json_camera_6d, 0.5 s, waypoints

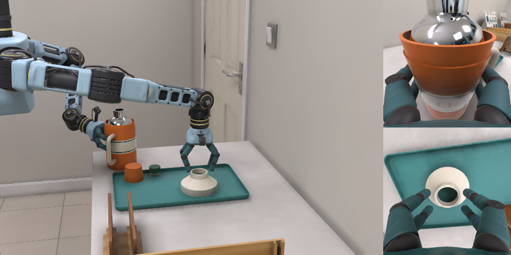R 25 123 1470, 0 95 32, -100 3 -9, 58, tips 19 -37 130, 19 37 131, -19 36 131, -19 -37 131. L -267 45 1672, 86 35 -38, -48 28 -83, 105, tips 19 61 131, 19 -61 131, -19 -60 132, -19 60 131. Base. Camera 663, 0 -95 -31
{"right": {"position": [0.025, 0.123, 1.470], "rotation": [0.096, 0.314, -0.945, -0.995, 0.032, -0.090], "gripper": 0.058, "thumb": [0.019, -0.037, 0.130], "index": [0.019, 0.037, 0.131], "middle": [-0.019, 0.036, 0.131], "ring": [-0.019, -0.037, 0.131]}, "left": {"position": [-0.267, 0.045, 1.672], "rotation": [0.184, -0.897, -0.402, -0.478, 0.276, -0.834], "gripper": 0.105, "thumb": [0.019, 0.061, 0.131], "index": [0.019, -0.061, 0.131], "middle": [-0.019, -0.060, 0.132], "ring": [-0.019, 0.060, 0.131]}, "base": [0.000, 0.000, 0.000]}

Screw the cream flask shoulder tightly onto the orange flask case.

{"right": {"position": [0.025, 0.146, 1.477], "rotation": [0.098, 0.314, -0.944, -0.995, 0.034, -0.092], "gripper": 0.039, "thumb": [0.019, -0.028, 0.130], "index": [0.019, 0.027, 0.131], "middle": [-0.019, 0.026, 0.131], "ring": [-0.019, -0.027, 0.131]}, "left": {"position": [-0.267, 0.046, 1.672], "rotation": [0.182, -0.898, -0.401, -0.478, 0.275, -0.834], "gripper": 0.090, "thumb": [0.018, 0.031, 0.134], "index": [0.020, -0.012, 0.131], "middle": [-0.018, -0.010, 0.131], "ring": [-0.018, 0.012, 0.131]}, "base": [0.000, 0.000, 0.000]}
